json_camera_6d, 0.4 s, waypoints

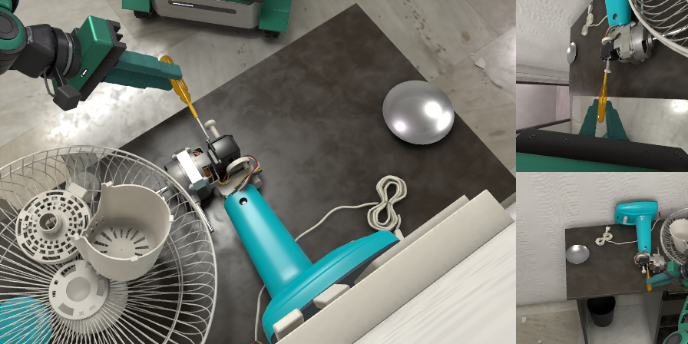R -142 -151 921, 71 5 70, -63 50 60, 17. Camera 901, 0 -35 -94
{"arm": {"position": [-0.142, -0.151, 0.921], "rotation": [0.320, 0.867, -0.383, -0.629, 0.496, 0.599], "gripper": 0.017}}

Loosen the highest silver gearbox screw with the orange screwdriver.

{"arm": {"position": [-0.145, -0.149, 0.929], "rotation": [0.249, 0.935, -0.254, -0.186, 0.303, 0.935], "gripper": 0.000}}
